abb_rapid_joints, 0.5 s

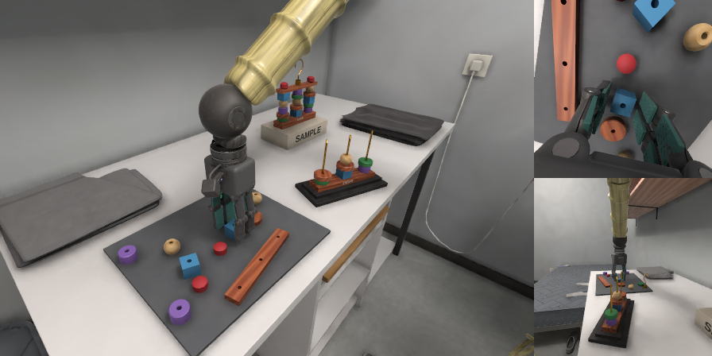R joints 114 10 45 95 -63 -51 -18, 736 47 823, -1 0 -100, 99 -13 -1, 45. Torso joints 611. Camera 457 412 1204, 41 -75 -52, -87 -49 1
MoveAbsJ [114.2,10.1,44.5,95.4,-62.5,-50.8,-17.6], vmax, fine, tool0;
g_MoveTo 45.0;
Set_torso [611.0];

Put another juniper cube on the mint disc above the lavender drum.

MoveAbsJ [113.9,9.9,44.2,95.3,-62.7,-50.3,-17.5], vmax, fine, tool0;
g_MoveTo 16.0;
